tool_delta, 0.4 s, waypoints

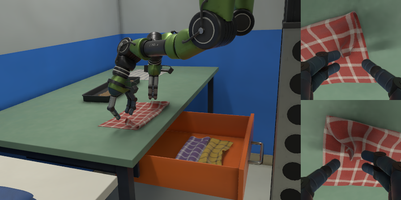R -6 349 1260, -10 98 -15, -5 -15 -99, 34, tips 0 -26 146, 12 25 146, -12 25 147. L -119 351 1035, 3 98 17, -71 14 -69, 34, tips 0 26 145, 12 -25 146, -12 -25 146. Base. Camera 1204, -1 28 96, 100 5 0

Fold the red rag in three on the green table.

R483498478500500500499t500500500i500500500m500500500 L483503477500500500501t500500500i500500500m500500500 B500500500
